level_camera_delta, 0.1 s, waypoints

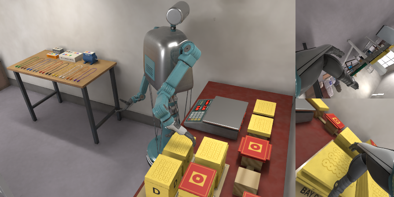R 118 965 1031, 1 100 -1, 88 -2 -48, 96, tips 15 -37 106, 21 130 107, 4 131 108. L -335 1194 1766, -85 -39 -35, 35 -92 17, 96, tips 15 12 123, 21 -106 124, 4 -106 125. Base. Camera 1933, -4 54 84, 100 7 0

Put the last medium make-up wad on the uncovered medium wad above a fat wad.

R499510500500500500500t500501501i500501500m500500500 L500499500 B500500500
